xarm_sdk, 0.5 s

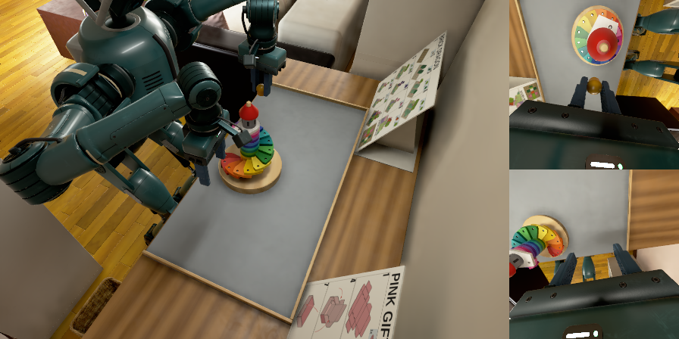R 408 -294 1025, 0 0 -100, -3 -100 0, 68. L 423 -5 1023, 0 0 -100, -97 24 0, 25. Base. Camera 638 -686 1564, -21 59 -78, 95 32 -1
right.set_servo_cartesian([407.6, -294.3, 1024.9, -179.9, 0.0, -2.0])
right.set_gripper_position(525)
left.set_servo_cartesian([422.6, -4.6, 1023.4, 179.8, 0.1, -104.1])
left.set_gripper_position(190)
base.move(0.0, 0.0, 0.0)

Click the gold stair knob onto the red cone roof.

right.set_servo_cartesian([407.5, -293.4, 1021.7, -180.2, -0.1, -2.3])
left.set_servo_cartesian([407.0, -62.8, 1059.8, 180.0, 0.0, -104.1])
left.set_gripper_position(2)
base.move(0.0, -0.1, 0.0)
